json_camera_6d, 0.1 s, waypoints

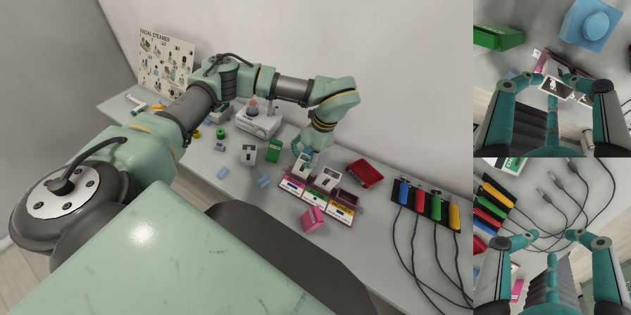R 689 234 324, 0 58 81, -39 75 -54, 48, tips 0 -32 147, 28 16 147, -28 16 147. L 234 0 586, 1 59 81, 90 -35 24, 36, tips 0 27 145, 23 -11 145, -23 -11 146. Base. Camera 602, 0 -59 -81
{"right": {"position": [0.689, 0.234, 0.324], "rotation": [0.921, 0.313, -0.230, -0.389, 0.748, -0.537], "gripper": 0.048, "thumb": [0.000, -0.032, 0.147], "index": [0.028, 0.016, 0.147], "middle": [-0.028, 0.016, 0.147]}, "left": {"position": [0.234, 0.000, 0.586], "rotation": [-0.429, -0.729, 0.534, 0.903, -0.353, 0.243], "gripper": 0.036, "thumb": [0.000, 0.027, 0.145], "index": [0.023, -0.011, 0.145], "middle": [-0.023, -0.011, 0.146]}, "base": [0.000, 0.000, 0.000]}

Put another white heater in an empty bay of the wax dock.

{"right": {"position": [0.689, 0.234, 0.324], "rotation": [0.923, 0.309, -0.229, -0.384, 0.749, -0.539], "gripper": 0.048, "thumb": [0.000, -0.031, 0.146], "index": [0.028, 0.016, 0.147], "middle": [-0.028, 0.016, 0.147]}, "left": {"position": [0.233, 0.007, 0.596], "rotation": [-0.430, -0.731, 0.531, 0.903, -0.351, 0.248], "gripper": 0.022, "thumb": [0.000, 0.019, 0.143], "index": [0.018, -0.007, 0.143], "middle": [-0.016, -0.005, 0.143]}, "base": [0.000, -0.001, 0.000]}
